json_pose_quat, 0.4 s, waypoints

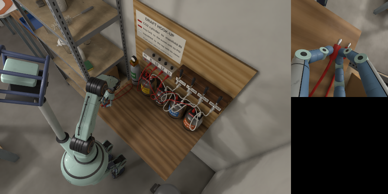R 299 234 46, -53 9 -84, 5 100 7, 6, tips 0 -23 145, 5 1 147, -4 2 146. Base. Camera 4 -505 1444, 36 33 -87, 68 -74 0
{"arm": {"position": [0.299, 0.234, 0.046], "rotation": [0.278, -0.015, -0.960, -0.041], "gripper": 0.006, "thumb": [0.000, -0.023, 0.145], "index": [0.005, 0.001, 0.147], "middle": [-0.004, 0.002, 0.146]}, "base": [0.000, 0.000, 0.000]}

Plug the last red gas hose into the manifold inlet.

{"arm": {"position": [0.335, 0.228, 0.146], "rotation": [0.266, 0.009, -0.958, -0.105], "gripper": 0.030, "thumb": [0.000, 0.003, 0.131], "index": [-0.030, -0.017, 0.112], "middle": [0.029, -0.017, 0.113]}}
